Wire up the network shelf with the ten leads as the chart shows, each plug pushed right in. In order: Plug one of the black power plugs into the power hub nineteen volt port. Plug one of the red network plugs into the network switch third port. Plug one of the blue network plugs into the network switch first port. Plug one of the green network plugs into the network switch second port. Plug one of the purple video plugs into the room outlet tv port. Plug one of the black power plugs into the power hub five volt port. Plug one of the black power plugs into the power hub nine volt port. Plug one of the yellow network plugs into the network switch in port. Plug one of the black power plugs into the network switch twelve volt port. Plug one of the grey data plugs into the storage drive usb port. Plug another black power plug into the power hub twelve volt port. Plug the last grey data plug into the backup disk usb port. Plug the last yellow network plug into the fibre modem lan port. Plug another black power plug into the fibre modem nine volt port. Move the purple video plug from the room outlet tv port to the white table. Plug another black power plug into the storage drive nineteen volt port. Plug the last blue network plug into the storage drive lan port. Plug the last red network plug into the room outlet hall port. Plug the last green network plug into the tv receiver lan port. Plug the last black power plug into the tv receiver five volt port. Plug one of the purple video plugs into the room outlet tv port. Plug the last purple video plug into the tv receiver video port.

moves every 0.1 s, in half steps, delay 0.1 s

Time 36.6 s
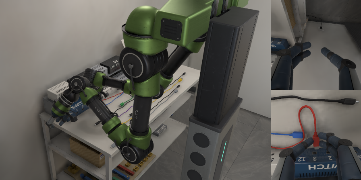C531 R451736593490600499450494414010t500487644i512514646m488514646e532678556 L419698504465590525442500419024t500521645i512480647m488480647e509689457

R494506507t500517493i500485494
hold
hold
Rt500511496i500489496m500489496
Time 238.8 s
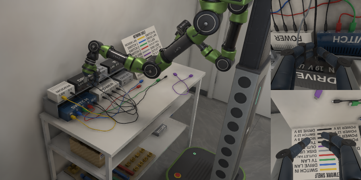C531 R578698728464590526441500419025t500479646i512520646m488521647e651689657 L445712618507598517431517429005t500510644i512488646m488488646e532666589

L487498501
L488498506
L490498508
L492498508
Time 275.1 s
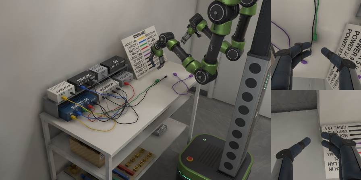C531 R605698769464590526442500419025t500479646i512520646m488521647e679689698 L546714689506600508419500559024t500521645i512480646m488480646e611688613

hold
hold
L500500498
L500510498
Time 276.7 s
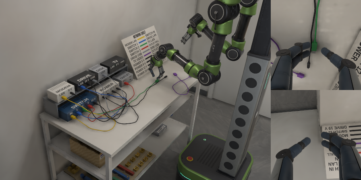C531 R605698769464590526442500419025t500479646i512520646m488521647e679689698 L547733688505600507419500559024t500521645i512480646m488480646e614689610

hold
L506512501
L509526504
L512538503
L508540502
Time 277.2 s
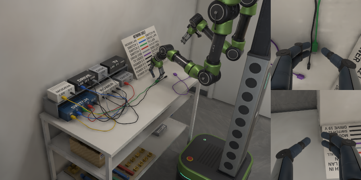C531 R605698769464590526442500419025t500479646i512520646m488521647e679689698 L547735689505600506419500559024t500521645i512480646m488480646e614689609

L506538501500500502500
L502530500t500496500i500504500m500503500
L502520498i500505500m500504500
Lt500495500i500505500m500504500
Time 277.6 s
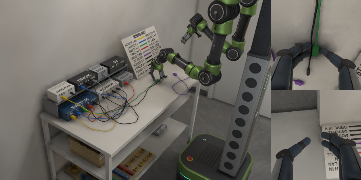C531 R605698769464590526442500419025t500479646i512520646m488521647e679689698 L548741689504600506419500559019t500518645i512482646m488482646e615689609

Lt500495500i500505500m500504500
Lt500495500m500504500
Lt500501500i500504500m500504500
Lt500501500i500505500m500499500
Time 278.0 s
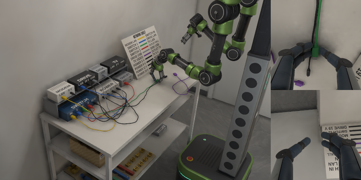C531 R605698769464590526442500419025t500479646i512520646m488521647e679689698 L548741689504600506419500559014t500515646i512484646m488485647e615689609

L500506500m500499500
hold
Li500505500
hold
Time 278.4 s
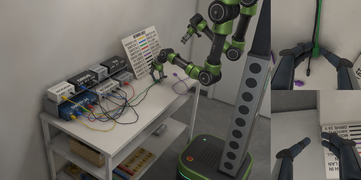C531 R605698769464590526442500419025t500479646i512520646m488521647e679689698 L548741689504600506419500559014t500516646i512485647m488484647e615689609

Li500505500
Li500505500
Li500506500
Li500501500
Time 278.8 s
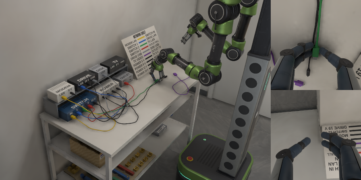C531 R605698769464590526442500419025t500479646i512520646m488521647e679689698 L548741689504600506419500559014t500516646i512486647m488484647e615689609

Lt500492497i500506498m500506498
Lt500485494i500512495m500511496
Lt500481491i500516494m500515494
L500502498
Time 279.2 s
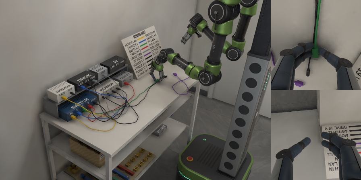C531 R605698769464590526442500419025t500479646i512520646m488521647e679689698 L548741689504600506419500559009t500512644i512487646m488486646e615689609

L500488498502498500500
L499470496502494498500
L482440490502482498500
L461418481500466498500
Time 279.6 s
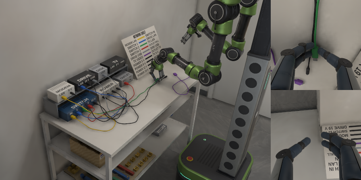C531 R605698769464590526442500419025t500479646i512520646m488521647e679689698 L548739689505600507418500557008t500512644i512488646m488486646e615689609

L428416467500446498500
L400428453500430498500
L379438444501418496500
L370444440499412496500
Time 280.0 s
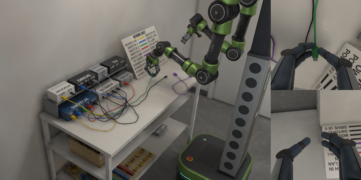C531 R605698769464590526442500419025t500479646i512520646m488521647e679689698 L534726683504600509404501527008t500512644i512488646m488486646e609688614

L366444439499410496500
L365444436498410498500
L365444436498410498500
L364444438498410498500
